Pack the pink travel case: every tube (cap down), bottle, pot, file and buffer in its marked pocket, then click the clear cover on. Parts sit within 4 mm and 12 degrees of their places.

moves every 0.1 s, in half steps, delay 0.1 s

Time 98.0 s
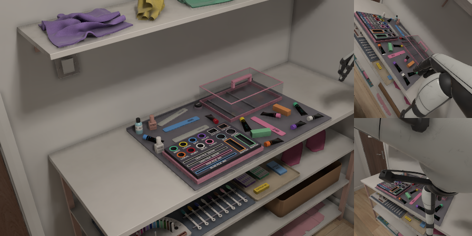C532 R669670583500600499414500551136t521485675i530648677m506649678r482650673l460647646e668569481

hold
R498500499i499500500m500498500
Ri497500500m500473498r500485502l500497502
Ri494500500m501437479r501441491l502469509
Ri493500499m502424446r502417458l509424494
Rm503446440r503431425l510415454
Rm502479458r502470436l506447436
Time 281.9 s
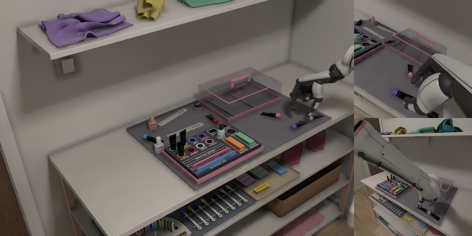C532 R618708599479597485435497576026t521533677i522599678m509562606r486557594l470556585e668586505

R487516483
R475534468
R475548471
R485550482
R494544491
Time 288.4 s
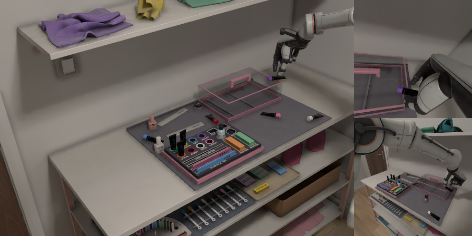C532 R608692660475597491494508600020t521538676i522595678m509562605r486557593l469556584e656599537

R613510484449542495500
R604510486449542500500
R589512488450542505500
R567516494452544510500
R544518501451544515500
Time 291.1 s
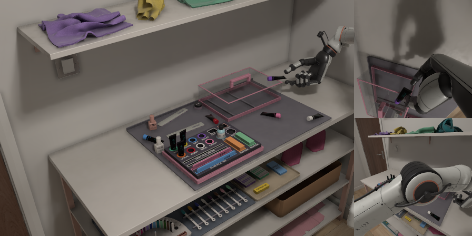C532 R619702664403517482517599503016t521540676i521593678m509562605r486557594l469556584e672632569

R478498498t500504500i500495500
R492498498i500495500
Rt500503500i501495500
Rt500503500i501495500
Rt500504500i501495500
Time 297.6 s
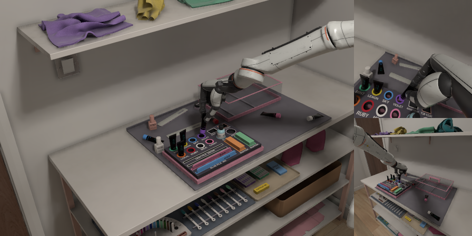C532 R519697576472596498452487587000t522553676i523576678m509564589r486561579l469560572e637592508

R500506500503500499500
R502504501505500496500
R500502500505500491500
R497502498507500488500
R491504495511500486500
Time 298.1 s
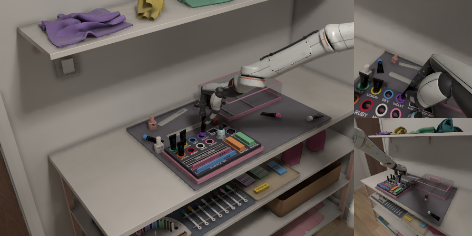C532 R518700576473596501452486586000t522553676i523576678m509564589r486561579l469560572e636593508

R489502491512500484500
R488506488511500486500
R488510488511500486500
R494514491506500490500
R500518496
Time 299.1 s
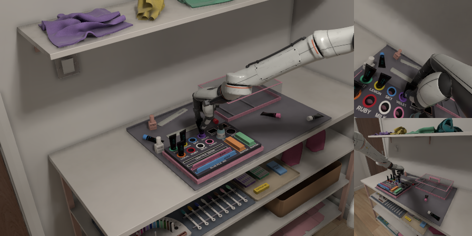C532 R515703574488599512449484585000t524553676i523578679m509564589r486561579l469560572e628597507

hold
R506506501t499513496
R506494501
R508480502496500502500
R512468507492500514500
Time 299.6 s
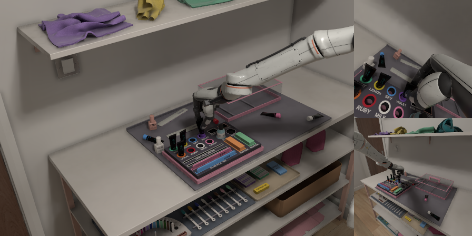C532 R515703574488599512449484585000t524552676i524578678m509564589r486561579l469560572e628596507

R519464511487500522500
R523470512484500523500
R519474511483500520500
R512482507489500514500
hold
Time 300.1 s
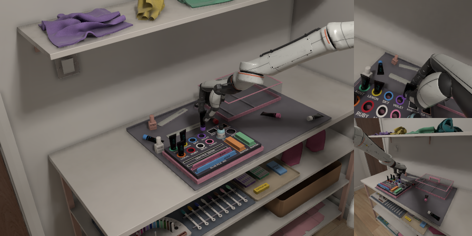C532 R518696576472596500452486586000t523552676i524578678m509564589r486561579l469560572e638592507

hold
hold
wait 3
R502498497t499513496i502484494
hold
hold
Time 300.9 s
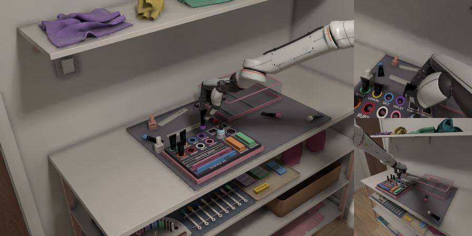C532 R518695576470595499452486587000t523552676i523578678m509564589r486561579l469560572e639592507

hold
hold
hold
Re504508498
R503496499e508516495
Re510520495
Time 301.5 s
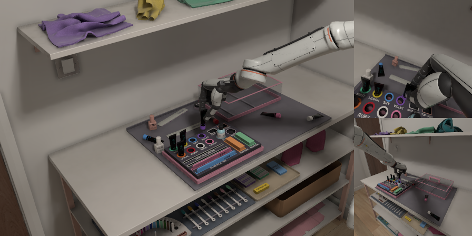C532 R518695576470595499452486587000t523552676i523578678m509564589r486561579l469560572e639592507

Re510522495
R502496501e510526495
Re510530495
Re513532494
Re513534494
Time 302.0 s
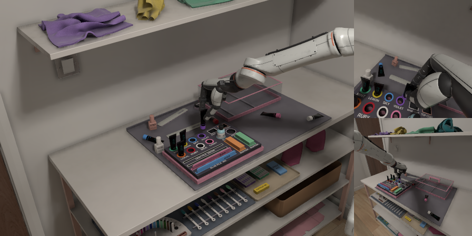C532 R519695576470595499452486587000t523552676i523578678m509564589r486561579l469560572e642599506

Re513536494
Re511538493
Rt498513496e510538495
Re510538495
Re509538496
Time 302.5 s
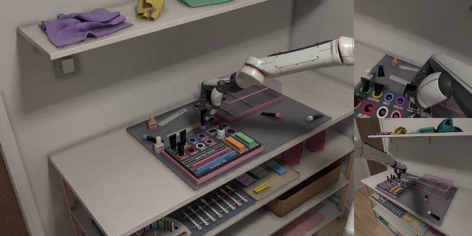C532 R518695576470595499452486587000t522552676i523578678m509564589r486561579l469560572e645609504

Re509538496
Re508536495
Re507532497
R503498499e504528498
Re504522498
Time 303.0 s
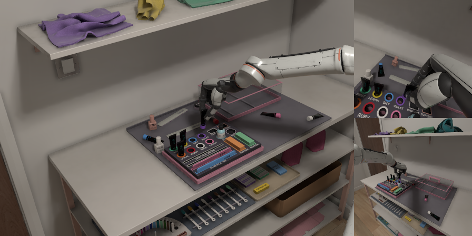C532 R518695576470595499452486587000t521552676i523578678m509564589r486561579l469560572e647619503

R503500499e503516499
Re500512500
hold
hold
hold
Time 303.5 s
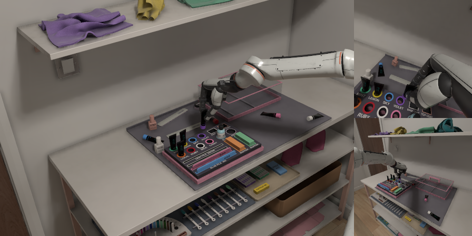C532 R519695576470595499452486587000t521552676i523578678m509564589r486561579l469560572e648623502

hold
R503508502490496508500
R506516506479492515500
R508518510477492519500t501514496
R506516509480492518500
R506510506486494512500
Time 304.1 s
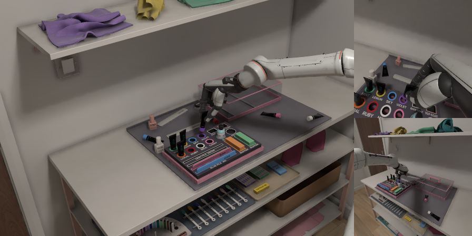C532 R519698576462592486449492586000t521552676i523578678m509564589r486561579l469560572e649623504

hold
hold
hold
R502500501499502502500
R502508501494508499500
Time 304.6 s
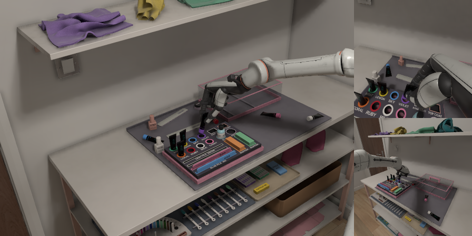C532 R519699576458588480448495585000t521552676i523578678m509564589r486561579l469560572e649623505

R503516502489512496500
R502516501491508495500
R502510501
R503506499502500497500
R502504501504500493500
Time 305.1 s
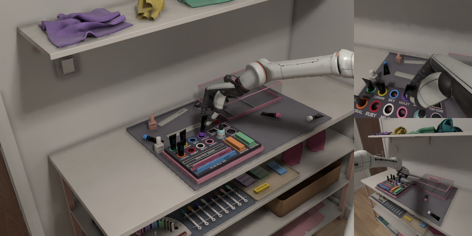C532 R519703576459588477453501588000t521552676i523578678m509564589r486561579l469560572e647624507

R498502499506500490500
R497502498509500489500
R494500494510500487500
R492500493511500486500
R490500489512500484500
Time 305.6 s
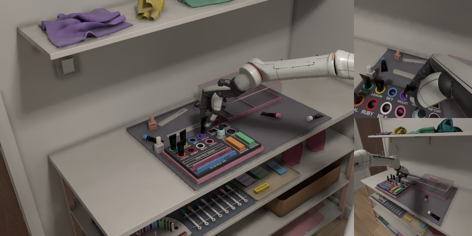C532 R518704576468593483453500588000t521552676i523578678m509564589r486561579l469560572e645624507

R490504489511500486500
R494506491508500491500
R498510496
R501512498
R501512498
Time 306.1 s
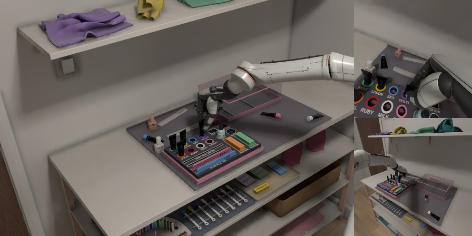C532 R516706575477597490453498588000t521552676i523578678m509564589r486561579l469560572e641626506

R501506498
hold
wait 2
Rt500507498i501492498
Rt500501500i500499500
Rt500499500i500501500
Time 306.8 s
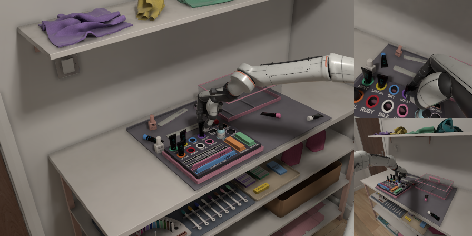C532 R516708575477597490453498588000t521552676i523578679m509564589r486561579l469560572e640626507

Rt500498500i500501500
Ri500502499
Rt500498500i499503500
Rt500496500i499507500m500497504r500498505l501498505
Rt500498500m500499505l500498504
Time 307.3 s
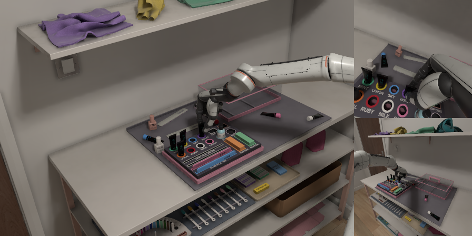C532 R516708575477597490453498588003t521548677i523581678m509564589r486561580l469560572e640626507

Rm500499510r500496506l501497508
Rr500498507l500499505
Rm500500504r500499506l500500505
Rm500500503r500501505l500500502
R502486501m499500503r500500503l501500502
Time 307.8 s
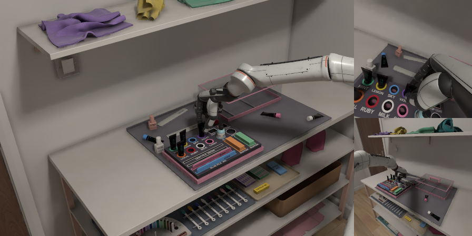C532 R516708575477597490453498588006t521547677i522587678m509562600r486557590l469557581e640626507

R502464501r500500503l501500502
R503450499m500500503l501500502
R503450499m500500503l500499502
R503466499
R502482501l500499501
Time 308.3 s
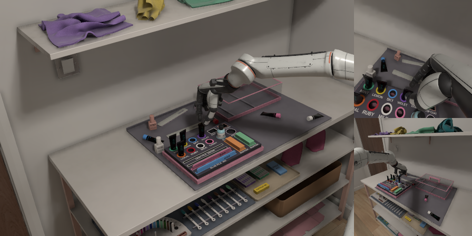C532 R516698575476597490453498588006t521547677i522587678m509562605r486557594l470556584e642625506

hold
R501498498
hold
R503510499t500498500i499502500
R502530501
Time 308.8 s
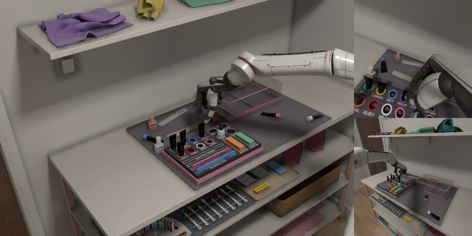C532 R516697575477597490453498588006t521547677i522587678m509562605r486557594l469555585e642625506

R502544501i500501500
R503546499
R503534499
hold
hold
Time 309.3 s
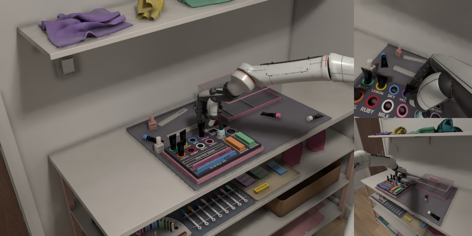C532 R516708575477597490453498588009t521545677i522588678m509562605r486557594l469555585e640626507

hold
hold
Rt500505500i500494500
hold
Rt500505500i500494500
Rt500505500i501494500
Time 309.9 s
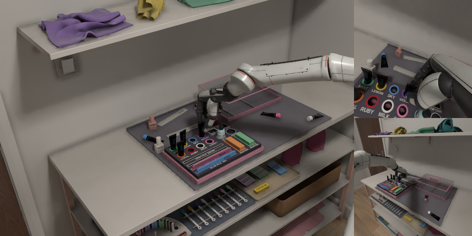C532 R516708575477597490453498588002t521549677i522582679m509562605r486557594l469555585e640626507

Rt500504500i501494500
Rt500504500i501493500
Rt501503499i501495498
R503500499t501509497i501490496m500500497r500500497l501501497
Rt501515495i502486494m500500495r500500496l501501496
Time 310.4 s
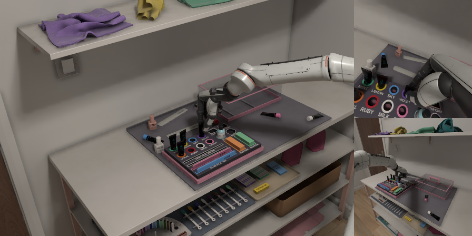C532 R516707575477597490453498588000t521551677i523578679m509562605r486557594l470555585e640626507

Rt501516495r500500496
Ri503484495m500500495r500500496l501501496
Rm500500496r500500496
Rt502515495i503484494m500500496r500500496l501501497
Rm500500496r499501496l500501497
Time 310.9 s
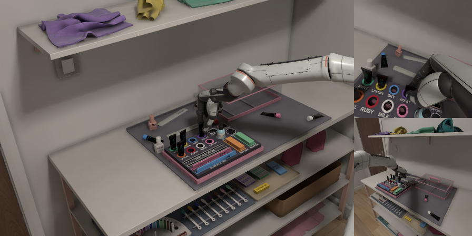C532 R516708575477597490453498588000t521553677i524577679m509562597r486557587l470557578e640626507

Rt502516495m500500496r499501496l500501497
Rt501508498i501492498m500500499r500500499l500500499
Rt500499500i500499500m500500503r501499502l501499502
Ri500501500m500500503
Rt500498500r500500502
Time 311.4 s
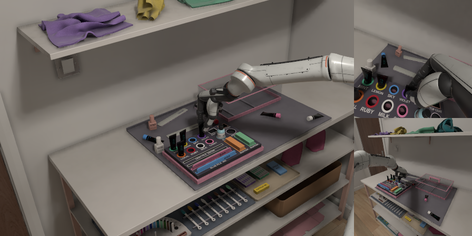C532 R516708575477597490453498588000t521551677i523578679m509562596r487557585l470557577e640626507

Rt500498500i500502500
Rt500497500i500502500
Rt500496500i499506499m500500503r499500503l500500502
Rt500498500i499504499l500499502
Rt500501500m500500503r500500503l500499502
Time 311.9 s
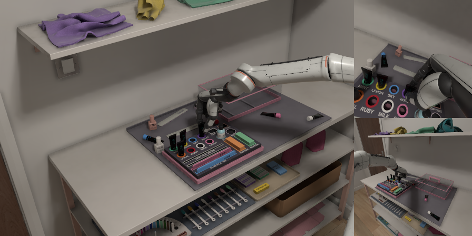C532 R516708575477597490453498588004t521547677i523582678m509563598r486557588l470557579e640626507

Rm500500503r500500503l500500502
Rm500500503r500500503l500500502
Rm500500503r500500503l500500502
R502486501m500500503l500500502
R502464501r500500502l501500502
R503450499m500499502
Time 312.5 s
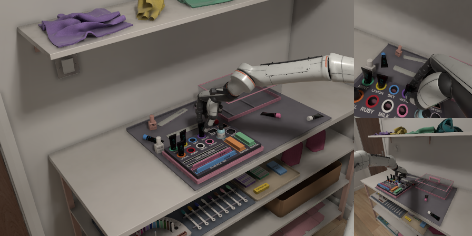C532 R516707575477597490453498588003t521549677i523584678m509562604r486557593l469556583e640626507

R503450499l501499501
R501466498
R500482500
hold
hold
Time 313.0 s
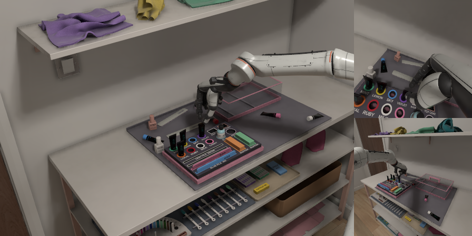C532 R516697575477597490453498588003t521549677i523584678m509562606r486557594l470555584e642625506

hold
Rt500498500i499503501
Rt500485503i498519504
Rt500463503i498542503
Rt501450500i499551498
Rt501453496i501543494
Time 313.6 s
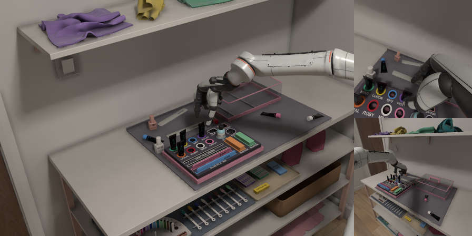C532 R516697575477597490453498588044t521523680i521616682m509562606r486557594l470555584e642625506

Rt500470495
hold
Rt500496499
hold
hold
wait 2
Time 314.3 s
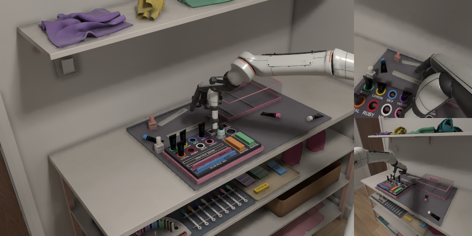C532 R516697575477597490453498588099t521484675i522648676m509562606r486557594l470555584e642625506

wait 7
R504496505t500504501i500492502
R507496511499498497500t500509502i500486502
R508496514500498496500t500514501i500483501
R509496517503498495500t500512501i500488500
R507496519503498495500t500508500i500489500
R507496523503498495500i500488500
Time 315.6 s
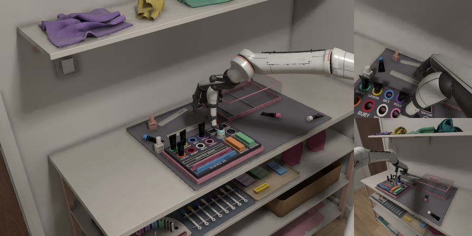C532 R518697578480597490452498588077t522497678i522630678m509562606r486557594l470555584e641626507

R504500528504500493500t500502498i500488500
R502502532504500493500t500508499i500488495
R499506529503498495500t500511500i500488487
R496508530502498497500t499512500i501488480
R492512528502500497500t500512500i502490485
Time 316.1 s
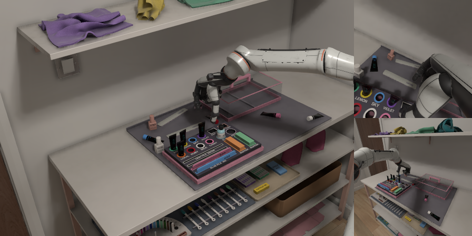C532 R518698586485599493450499587056t522508677i522609672m509562606r486557594l470555584e637628511

R491514527502500497500t500511496i501497492
R487514525502500497500t500510491i500497498
R487514525t501511483
R487516525504498498500t501510482i500498500
R487516522t500506494i500498500
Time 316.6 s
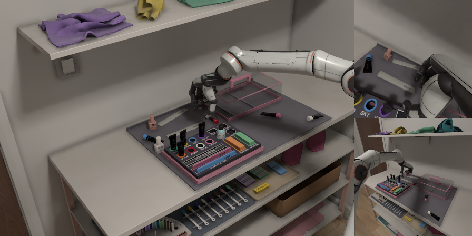C532 R515702593489599494450500587032t522527667i524599656m509562606r486557594l470555584e630632516

R483516520502500497500t499501504i501496499m500500497r499501497l500500498
R481516516502500497500t501500498i500501500m500501500r499500500l500500501
R478518513505498496500t502502494i500502500m500500501l500500501
R479518508505498496500r500500501
R481518505503498495500t499499501i500498500m500500499l500500499
